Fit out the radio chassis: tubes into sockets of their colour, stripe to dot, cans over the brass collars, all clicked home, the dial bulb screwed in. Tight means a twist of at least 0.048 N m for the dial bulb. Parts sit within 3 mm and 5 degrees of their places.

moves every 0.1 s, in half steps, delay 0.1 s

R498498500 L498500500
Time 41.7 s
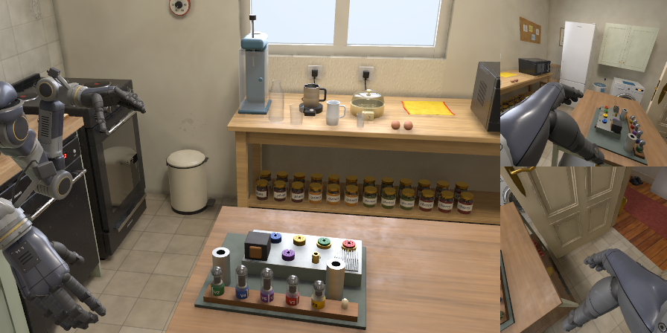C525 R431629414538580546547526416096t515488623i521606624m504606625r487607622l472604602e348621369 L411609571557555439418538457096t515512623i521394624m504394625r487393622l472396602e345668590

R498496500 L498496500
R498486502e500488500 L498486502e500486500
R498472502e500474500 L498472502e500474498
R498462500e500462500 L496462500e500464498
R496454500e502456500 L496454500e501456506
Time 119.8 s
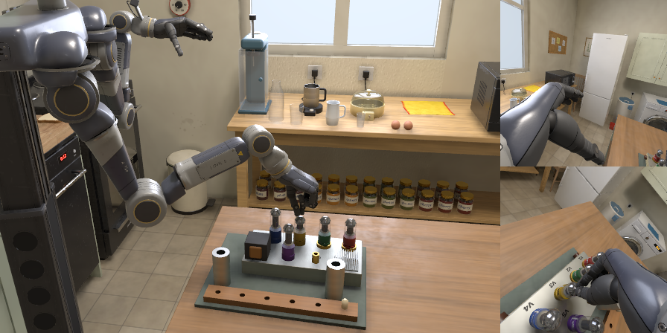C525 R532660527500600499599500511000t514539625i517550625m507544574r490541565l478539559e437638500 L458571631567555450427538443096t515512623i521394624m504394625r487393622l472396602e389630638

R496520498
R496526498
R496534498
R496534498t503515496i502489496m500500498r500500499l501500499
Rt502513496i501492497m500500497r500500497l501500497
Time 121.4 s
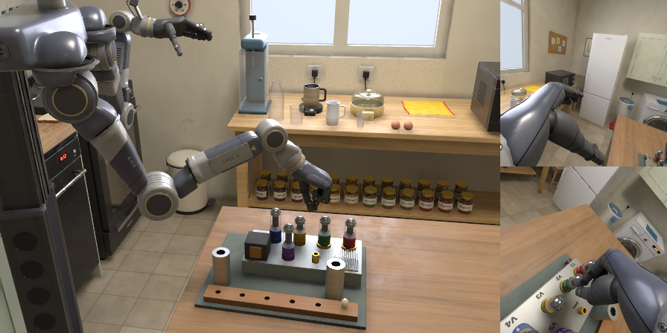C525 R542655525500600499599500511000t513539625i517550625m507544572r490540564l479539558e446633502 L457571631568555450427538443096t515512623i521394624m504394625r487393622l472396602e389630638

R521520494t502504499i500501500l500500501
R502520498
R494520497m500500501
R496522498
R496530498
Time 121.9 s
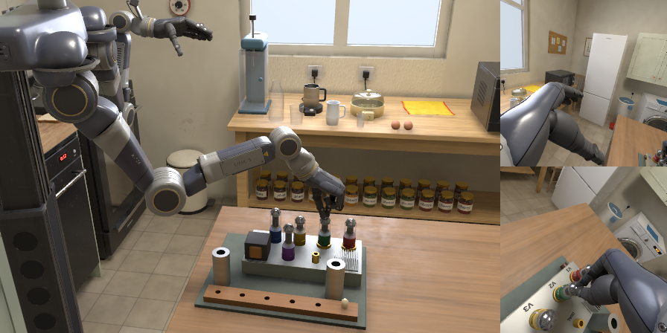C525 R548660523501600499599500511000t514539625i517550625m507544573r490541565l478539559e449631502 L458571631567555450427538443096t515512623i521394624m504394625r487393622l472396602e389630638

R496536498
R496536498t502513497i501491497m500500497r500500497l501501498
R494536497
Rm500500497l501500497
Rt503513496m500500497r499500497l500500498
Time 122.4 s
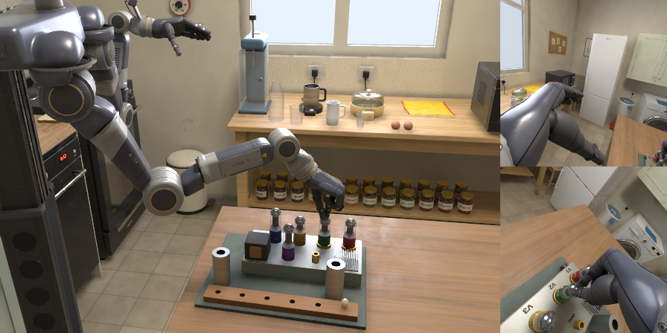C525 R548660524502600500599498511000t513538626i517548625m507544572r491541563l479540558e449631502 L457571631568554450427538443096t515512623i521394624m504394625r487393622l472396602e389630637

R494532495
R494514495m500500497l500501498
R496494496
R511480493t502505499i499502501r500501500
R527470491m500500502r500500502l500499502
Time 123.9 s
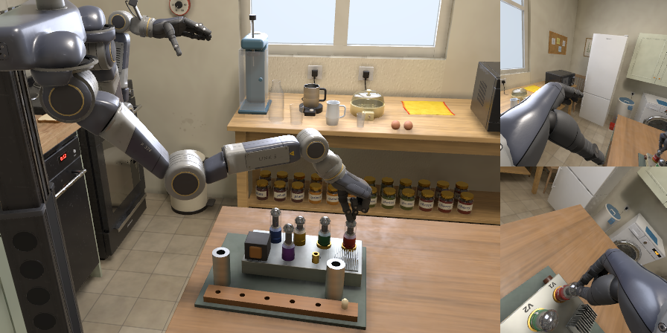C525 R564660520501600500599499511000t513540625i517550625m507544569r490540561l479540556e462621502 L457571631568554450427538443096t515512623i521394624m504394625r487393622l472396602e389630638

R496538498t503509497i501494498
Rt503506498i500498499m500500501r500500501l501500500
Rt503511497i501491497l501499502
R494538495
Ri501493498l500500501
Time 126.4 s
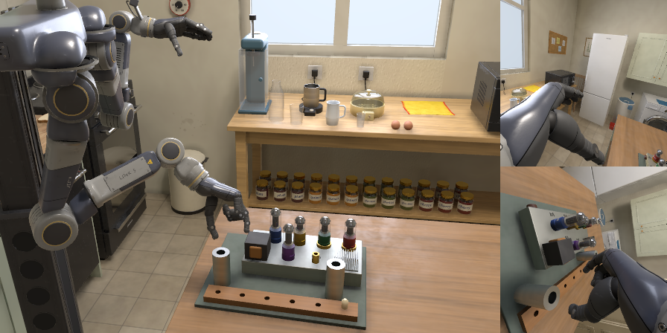C525 R485660502517585450596498529041t515508624i515586625m506544574r490540566l479539560e390641483 L458571631567555450427538443096t515512623i521394624m504394625r487393622l472396602e389630638

R478546496490498501500
R492528499
hold
hold
hold
R498512498t501505500i500496500
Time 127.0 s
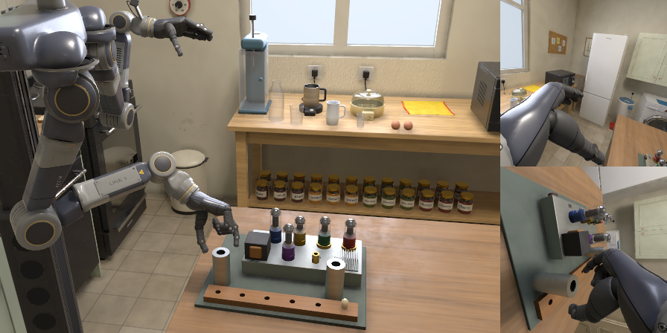C525 R481668502518582445595500531041t515508624i515586625m506544574r490540566l479539560e382638479 L458571631567555450427538443096t515512623i521394624m504394625r487393622l472396602e389630638

R498524498t501506500i500495500
R498530498i500495500
R498532498t500504500i500495500
R498528498i500495500
R498520498t500503500i500495500
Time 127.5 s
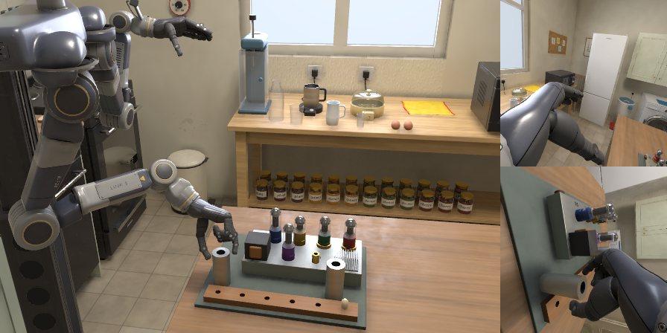C525 R481674501518582445595500530033t515514624i515580625m506544574r490540566l479539560e381637479 L458571631567555450427538443096t515512623i521394624m504394625r487393622l472396602e389630638

Rt500503500i500495500
Rt500504500i500495500
Rt500504500i500495500
Ri500495500
Rt501516497i502483496m500500499r500500499l500500499
Rt503534490i505467488m500500497r500500497l500500497
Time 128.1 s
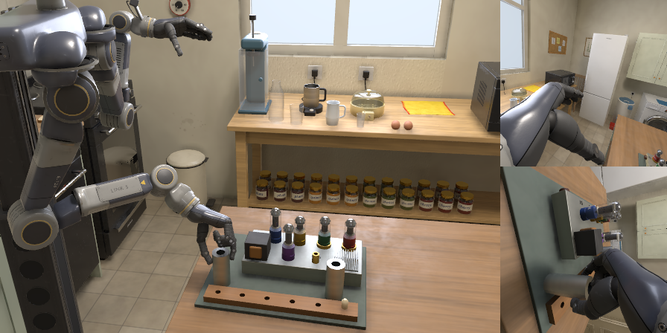C525 R481677501518582445595500530025t515518624i515573626m506544574r490540566l479539560e381637479 L458571631567555450427538443096t515512623i521394624m504394625r487393622l472396602e389630638

Rt505547481i507456478l501500497
Rm500500497r500500497
Rt506546480i504456477m500500497r500500497l501501497
Rm500500497
Rm500500497r500500497
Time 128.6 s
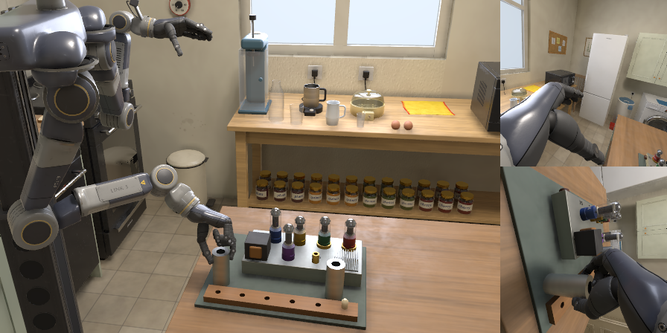C525 R481677501518582445595500530021t514521624i516571625m506544570r490540562l479539556e381637479 L458571631567555450427538443096t515512623i521394624m504394625r487393622l472396602e389630638

Rm500500497r500500497l500500498
R498496498
R500484498t505543481i509453477m500500497r500501497l500500498
R500466498
R502442500500498500500
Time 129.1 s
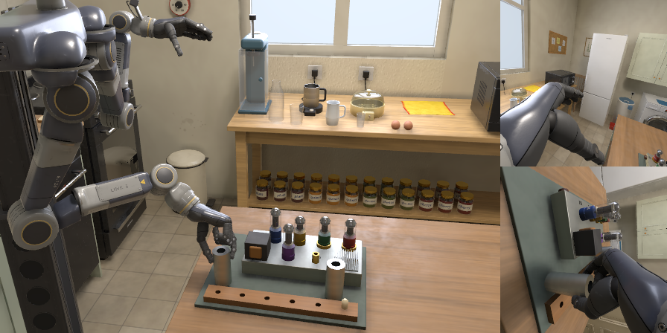C525 R481675501518582445595500531020t516523624i514573625m506544566r490540558l479540553e381637479 L458571631567555450427538443096t515512623i521394624m504394625r487393622l472396602e389630638

R508424501m500501498r500501499l500501499
R518410504502498500500
R528404505
R543408509500498500500r499501499l500501499
R557418512500498500500
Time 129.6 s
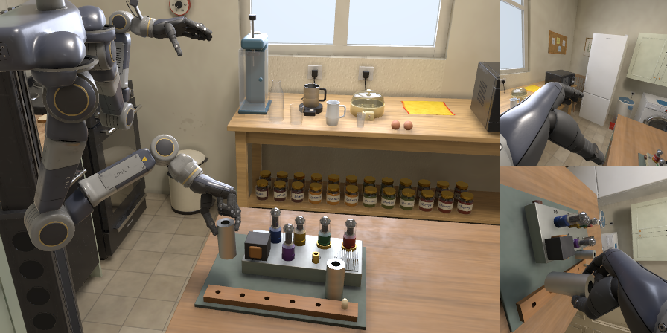C525 R485654502519582446595499532021t516523624i514573625m506545563r490541557l479541551e390641483 L457571631568555450427538443096t515512623i521394624m504394625r487393622l472396602e389630638

R571430516500498502500
R582444519502498500500
R590458520502498500500
R595470518
R598480521500498498500
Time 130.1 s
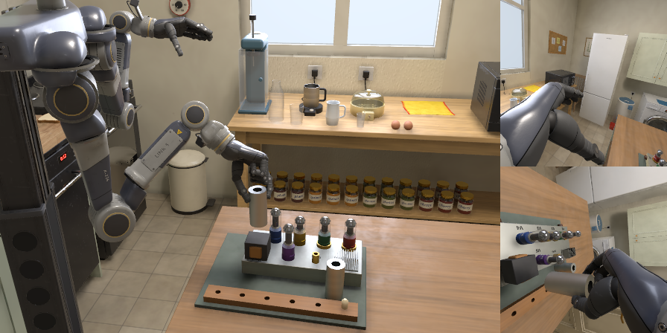C525 R506636507519583447594500534021t516523624i514573625m506545563r490542556l478542551e422643494 L458571631567555450427538443096t515512623i521394624m504394625r487393622l472396602e389630638

R598490523502496498500
R600498521502496498500
R600502521
R600506523502498498500
R600508523502496498500
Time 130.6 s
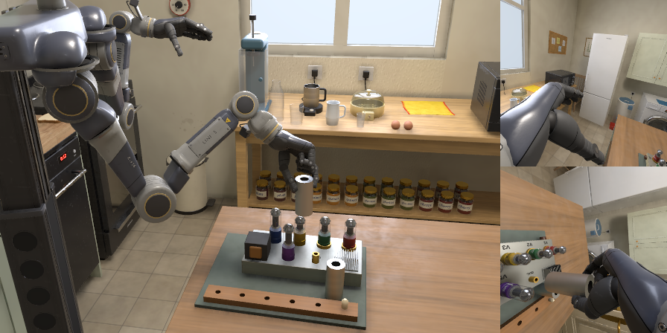C525 R534634514520583447593501536021t516523624i514573625m506545563r490542556l478542551e444634501 L458571631568555450427538443096t515512623i521394624m504394625r487393622l472396602e389630638

R598514521
R592522520502498496500
R570534518502498496500t504543481r500501500
R545544511502496498500
R520554504
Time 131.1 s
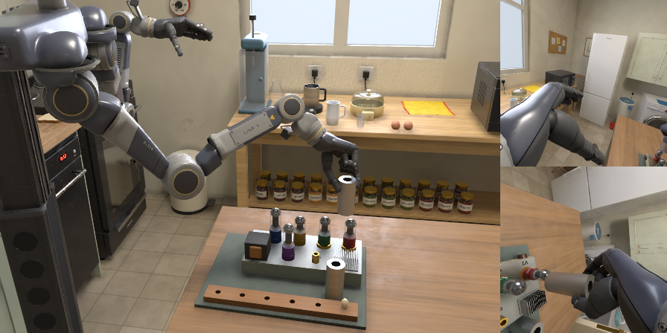C525 R560639520521583448593500537021t516523624i514573625m506545563r490542556l478542551e460622505 L458571631567555450427538443096t515512623i521394624m504394625r487393622l472396602e389630638

R502562500
R496564498
R498562498500500498500
R498554498
R496544500
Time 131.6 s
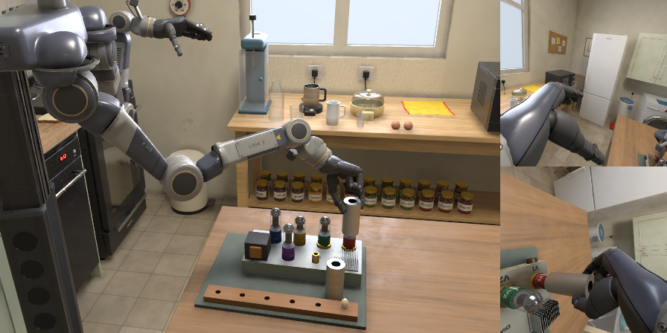C525 R563655520522583449592500538021t515523624i514573625m506545563r490543556l478542551e458624505 L458571631568555450427538443096t515512623i521394624m504394625r487393622l472396602e389630638

R496522500
R498504498
hold
hold
R498504498500500502500
R498508498
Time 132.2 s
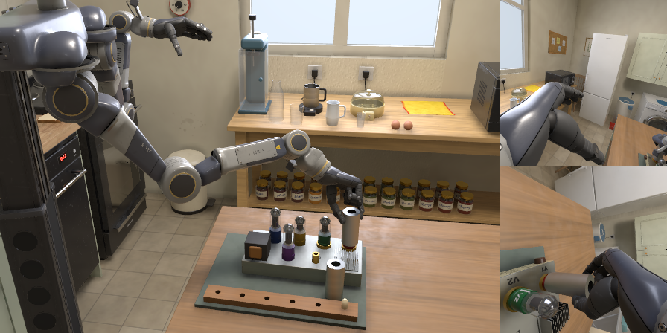C525 R563661520522583449592499539021t515523624i514573625m506545563r490543556l478542551e457625504 L458571631567555450427538443096t515512623i521394624m504394625r487393622l472396602e389630638

R498508498500500502500
R498506498
R498508498
R496512498
R496516498
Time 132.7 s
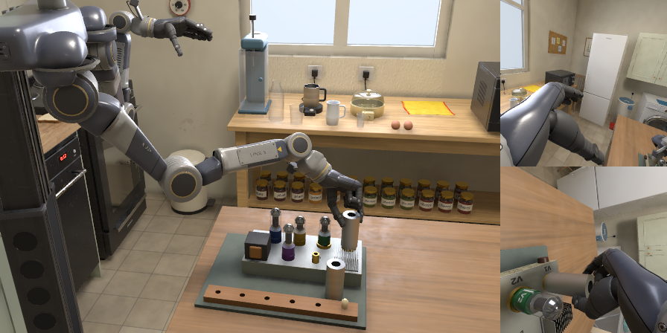C525 R563664520520583449592501539021t515523624i514573625m506545563r490543556l478542551e457625504 L458571631567555450427538443096t515512623i521394624m504394625r487393622l472396602e389630638

R498516498
R498524498
R496536498
R494536495500500502500
R496532498t509543481i509454479
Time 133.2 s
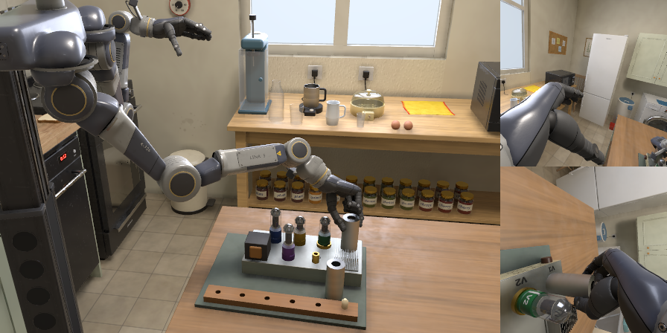C525 R563667520522583449592500538020t511523623i514572624m506545563r490543556l478542551e457625504 L457571631568554450427538443096t515512623i521394624m504394625r487393622l472396602e389630637

hold
R496528498
R496516498
R496500498
R496492498
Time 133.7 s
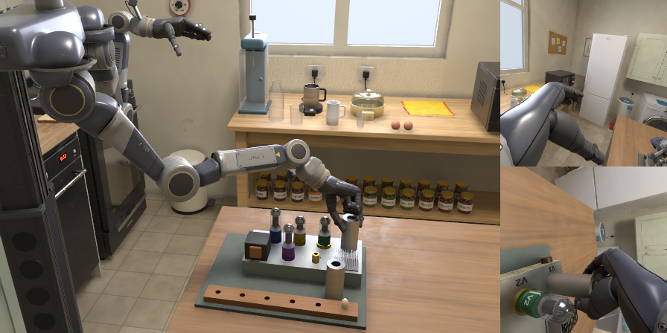C525 R563667520522583449592499539020t510523623i514572624m507545563r490543556l478542551e457625504 L457571630568554450427538443096t515512623i521394624m504394625r487393622l472396602e389630637

R496488500
R496488500
hold
hold
R496490502
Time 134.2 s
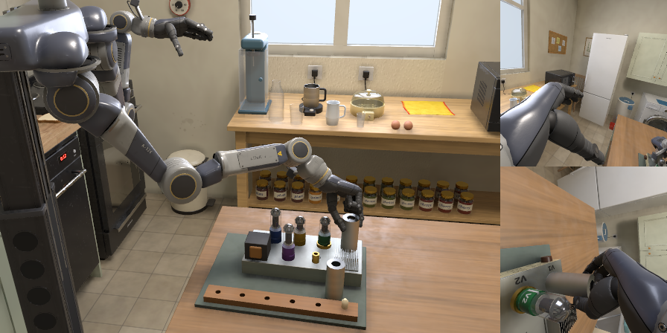C525 R563666520521583449592501539020t513523623i515573625m507545563r490543556l478542551e457625504 L458571630567555450427538443096t515512623i521394624m504394625r487393622l472396602e389630638

R496498500
hold
hold
Rt505542481i508453478
R498498498500500500500
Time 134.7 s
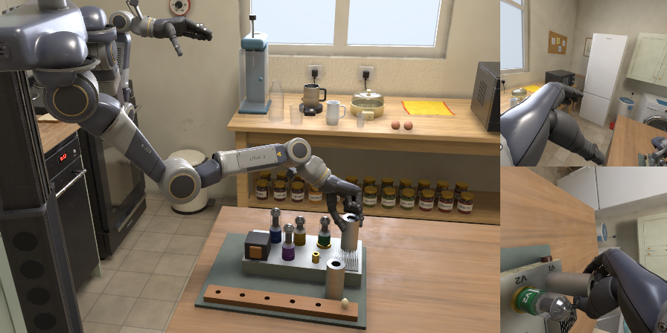C525 R563667520521583449592500539020t513524623i515573625m507545563r490543556l478542551e457625504 L458571630567555450427538443096t515512623i521394624m504394625r487393622l472396602e389630638

hold
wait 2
Rt505540483i507455479
R496496500t502521494i503477494
R496492502t500499500i500500501
R496492502t500499500i500502500
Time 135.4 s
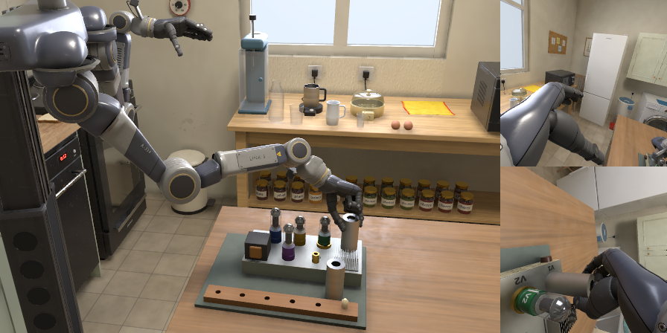C525 R563666520522583449592500539021t513523624i516573625m507545563r490543556l478542551e457625504 L458571631567555450427538443096t515512623i521394624m504394625r487393622l472396602e389630638

R496492502500500502500t500498500i500503500
R496494500t500497499i500503499
Rt501489500i500508500m500499503r500499502l500499502
Rt502486500i500513500m500499506r500499504l500499503
Rt502489501i500509501r500497505l501498506
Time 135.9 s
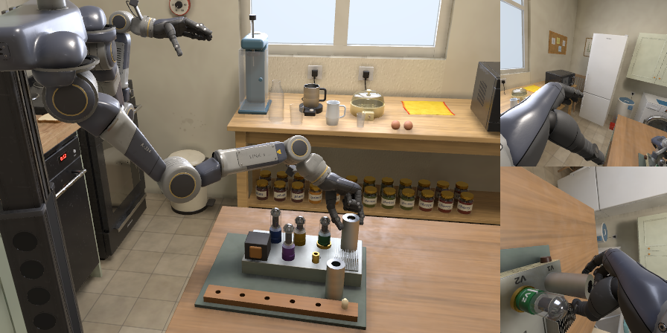C525 R563665520521583449592501539032t513515624i515581625m507544564r490542557l478541552e457625504 L457571631568555450427538443096t515512623i521394624m504394625r487393622l472396602e389630638

Rt502496500i500502500m500500506r500499506l500499504
Rm500500506r500500504l500500502
Rr500501503l500500502
Rt500500501m500500503r500500502
R498490498r500500502
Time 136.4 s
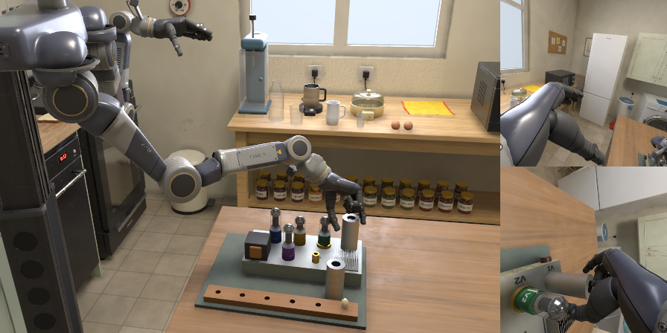C525 R563665520521583449592501539041t515508624i515585625m507544573r490541564l478540557e457625504 L458571631567555450427538443096t515512623i521394624m504394625r487393622l472396602e389630638

R498474498l501500502
R495456489500506500500r500500501
R491446475498514498500
R483454456496522498500l500499501
R473476437496530500500
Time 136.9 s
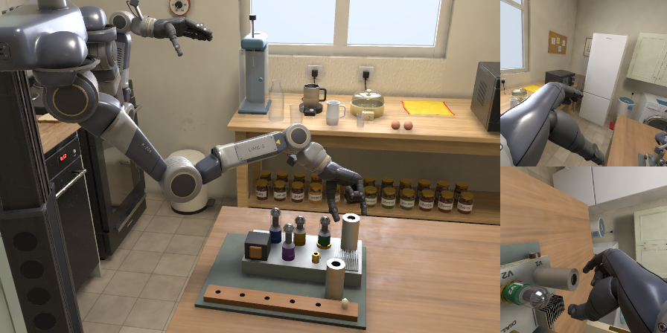C525 R562656517518583447595500532042t515508625i515585625m506544574r490541566l479540559e457625504 L458571631567555450427538443096t515512623i521394624m504394625r487393622l472396602e389630638

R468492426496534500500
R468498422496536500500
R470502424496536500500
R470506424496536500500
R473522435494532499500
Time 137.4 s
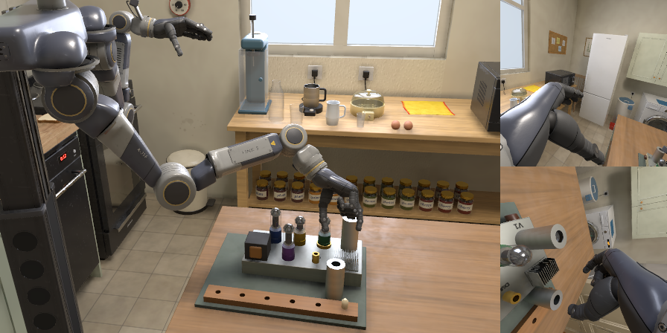C525 R553654497500581441600501500042t515508625i515585625m507544574r490541566l478539560e455628501 L458571631567555450427538443096t515512623i521394624m504394625r487393622l472396602e389630638

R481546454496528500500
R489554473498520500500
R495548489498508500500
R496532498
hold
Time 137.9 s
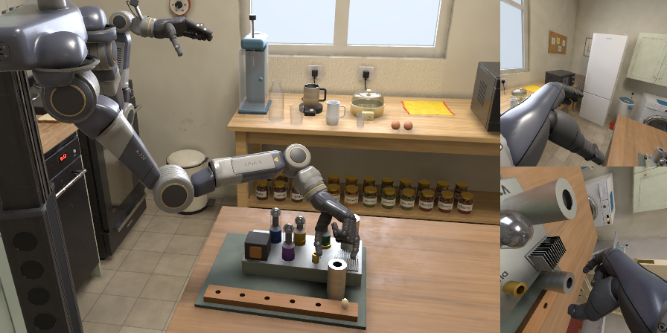C525 R549666488489579440598500481042t515508625i515585625m507544574r490541566l478539560e454628500 L458571631567555450427538443096t515512623i521394624m504394625r487393622l472396602e389630638

R498500500
hold
hold
R509494491500496500500
R524486483500492500500
R528494479502490500500
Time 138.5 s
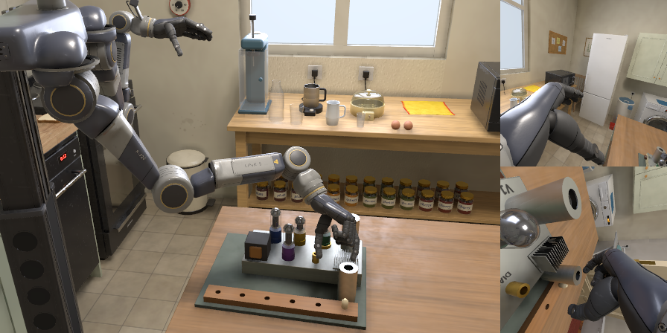C525 R550666487490579440599500483042t515508625i515585625m507544574r490541566l478539560e454628499 L458571631567555450427538443096t515512623i521394624m504394625r487393622l472396602e389630638

R526514481502488500500
R518518486
R505508492500496498500
hold
R496498500500500500500
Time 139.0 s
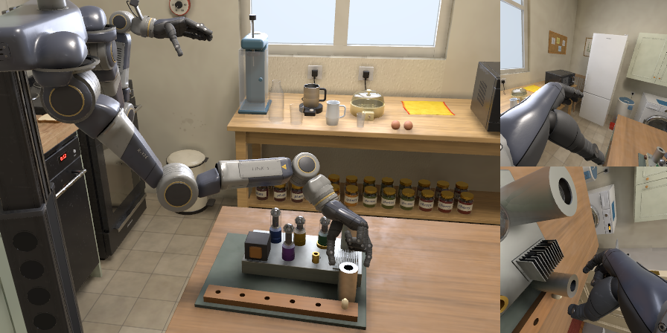C525 R556668483494579440600500490042t515508625i515585625m507544574r490541566l478539560e457627498 L458571630567555450427538443096t515512623i521394624m504394625r487393622l472396602e389630638

hold
Rt500498499i500499500
R498508498t500502499i500495500
R498518496t500503500
R498528496t500505500i500495500
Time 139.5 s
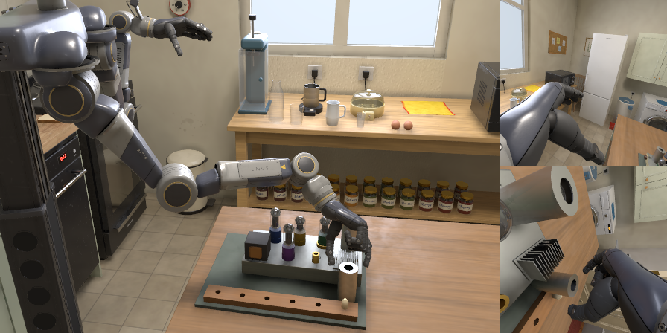C525 R556669484494579440600500490041t515507624i515584625m507544574r490541566l478539560e456627498 L458571631567555450427538443096t515512623i521394624m504394625r487393622l472396602e389630638

R498532498t500505500i500495500
R498528500t500504500i500495500
R498520500t500504500i500495500
R498510500t500504500i500495500
R498502498t500504500i500495500
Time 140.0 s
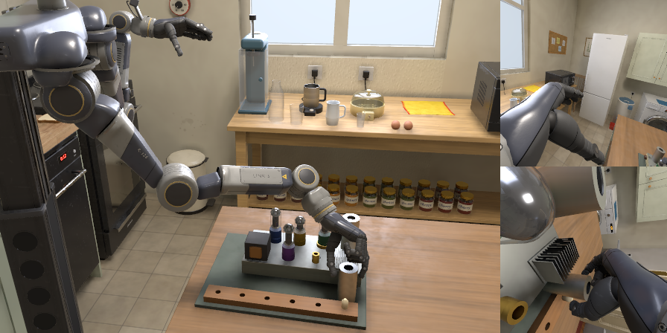C525 R556676483494579439600500490031t515514624i515576625m507544574r490541566l478539560e457626497 L458571630567555450427538443096t515512623i521394624m504394625r487393622l472396602e389630638

Rt500504500i500495500
R496500498t500504500i500495500
Rt501509499i501491498l500500499
Rt502528493i503474491m500500497r500500498l501501498
Rt504543484i506460481r500500497l501500497
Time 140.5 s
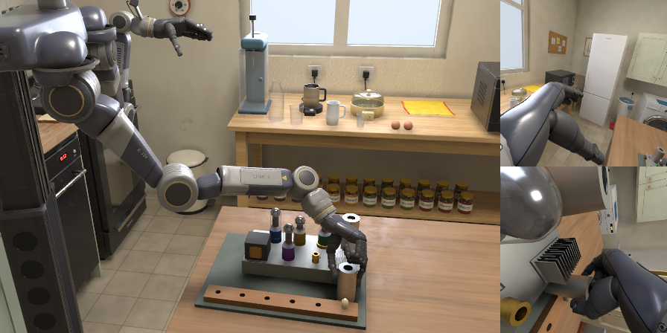C525 R556677483494579439600500490025t515517624i515571626m507544574r490541566l478539560e457626497 L458571631567555450427538443096t515512623i521394624m504394625r487393622l472396602e389630638

Rt505547480i507458478m500500497l501501497
Rt505548480i508456478m500500497r500500497
Ri507456477m500500497r500500497l501500498
Rt506545481m500500497l500500498
Ri508454477m500500497r500500497l500500498
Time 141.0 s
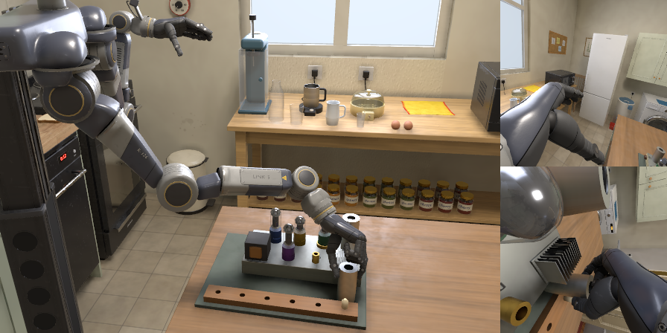C525 R556677483494579440600500490021t514522624i515571625m507544569r490541562l479540556e457626497 L458571631567555450427538443096t515512623i521394624m504394625r487393622l472396602e389630638

hold
Ri508453476m500500497r500501497l500501498
hold
R498488498500498500500
R498470500500496500500m500501498r500501498l500501498
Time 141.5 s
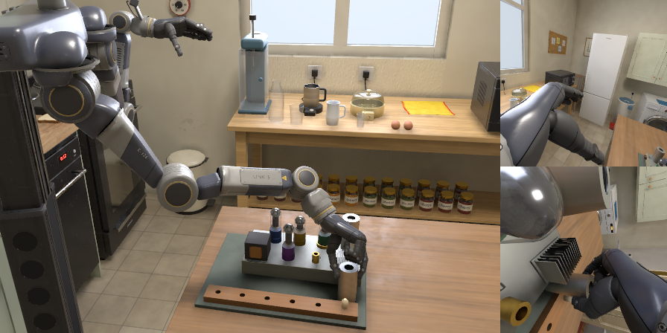C525 R556677483494579440600500490021t515522624i515572625m507544565r490541558l479540553e457626497 L458571630567555450427538443096t515512623i521394624m504394625r487393622l472396602e389630638

R496448502500492498500
R496426504500488500500
R495410510500484500500r499501499
R492400519500482500500
R488402533500480500500
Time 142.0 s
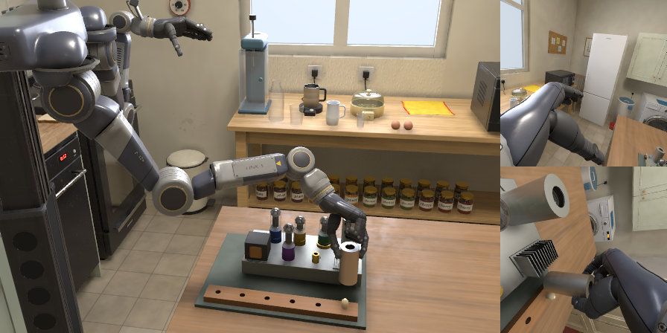C525 R556661485500579439600500500021t515522624i515572625m507545563r490542556l478541551e454629497 L458571630567555450427538443096t515512623i521394624m504394625r487393622l472396602e389630638

R484408553500480500500
R480432572500480500500
R478458590500480500500
R475480598500482500500
R473494600500482500500
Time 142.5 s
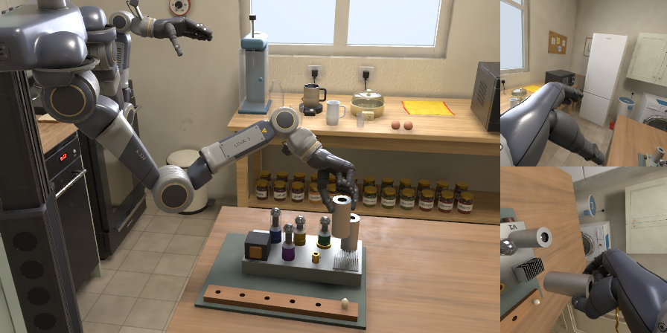C525 R552640502512579440598500520021t515522624i515572625m507545563r490543556l478541551e453629500 L458571630567555450427538443096t515512623i521394624m504394625r487393622l472396602e389630638

R474508588500482500500
R480520568502486500500
R489534541502492500500
R494550513
R498560498
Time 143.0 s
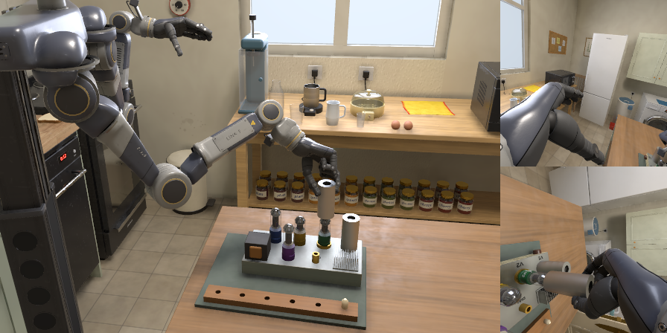C525 R547644524521579443594499533021t515522624i515572625m507545563r490543556l478541551e451630505 L458571631567555450427538443096t515512623i521394624m504394625r487393622l472396602e389630638

R498562496
R496556496
R498546498
R498530498
hold
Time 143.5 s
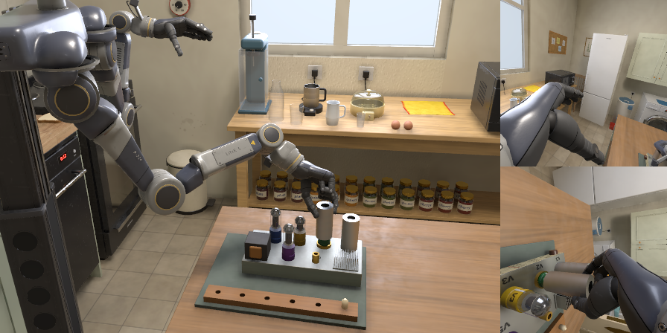C525 R547660524520580443594500533021t515522624i515572625m507545563r490543556l478541551e447632504 L458571631567555450427538443096t515512623i521394624m504394625r487393622l472396602e389630638

hold
R498498498
hold
Rt504543481
R498502498
R500506496500500502500
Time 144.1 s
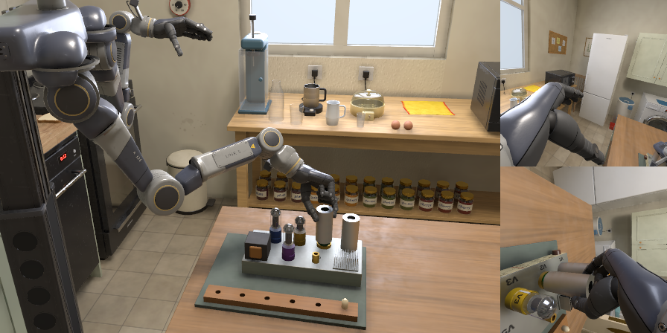C525 R547661524521580443594499533021t515522624i515572625m507545563r490543556l478541551e446633503 L458571631567555450427538443096t515512623i521394624m504394625r487393622l472396602e389630638

R500508496
R498508498
R496510498
R498512498
R498516498
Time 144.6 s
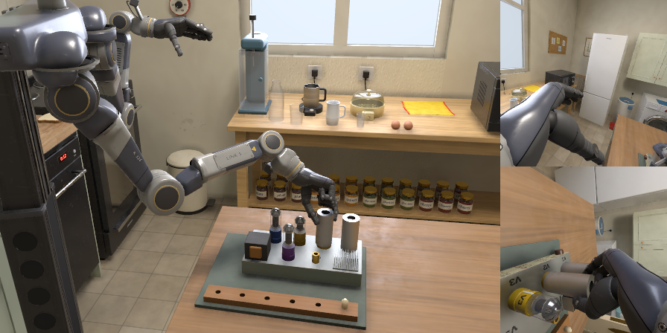C525 R547664524520580443594500533021t513523624i515572625m507545563r490543556l478541551e446633503 L458571631567555450427538443096t515512623i521394624m504394625r487393622l472396602e389630638

R496524498
R496536498
R496546498
R500534496t508543481i508453478
R492532495
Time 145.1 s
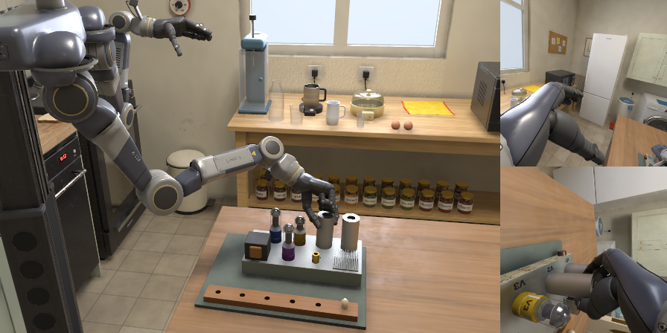C525 R548667524522579443594498533020t508524623i515572624m507545563r490543556l478541551e446633503 L457571631568555450427538443096t515512623i521394624m504394625r487393622l472396602e389630637

hold
R491528493
R493512493
R493498493
R495492493
